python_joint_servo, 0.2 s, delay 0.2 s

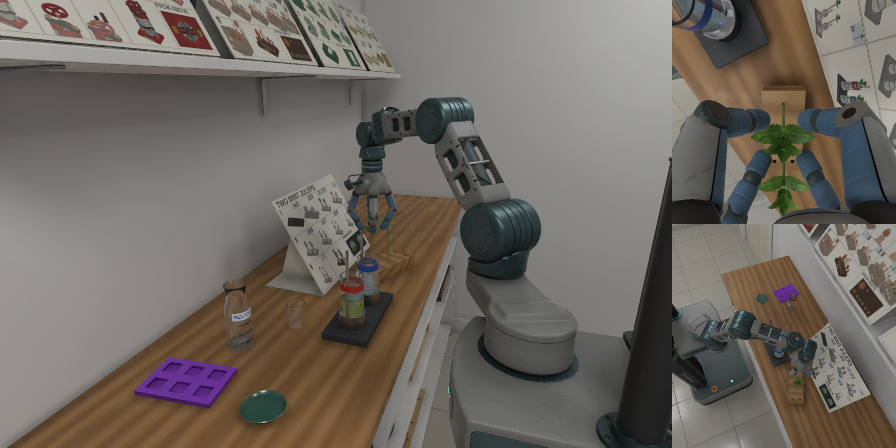R joints 70 -28 33 74 0 73 29, 455 -463 179, 0 0 -100, 32 -95 0, 46, tips 0 -32 157, 32 0 158, 0 33 158, -32 0 158. Torso joints 581. Base. Camera 148 696 564, 32 -90 -31, -94 -33 -2
arm.servo_j([1.225, -0.491, 0.583, 1.294, 0.005, 1.268, 0.501])
arm.gripper.move(0.046)
arm.move_thumb(0.000, -0.032, 0.157)
arm.move_index(0.032, 0.000, 0.158)
arm.move_middle(0.000, 0.033, 0.158)
arm.move_ring(-0.032, 0.000, 0.158)
torso.move(0.581)
base.move(0.000, 0.000, 0.000)

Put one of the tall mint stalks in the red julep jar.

arm.servo_j([1.277, -0.557, 0.630, 1.332, 0.002, 1.180, 0.519])
arm.move_index(0.033, 0.000, 0.157)
arm.move_ring(-0.033, 0.000, 0.157)
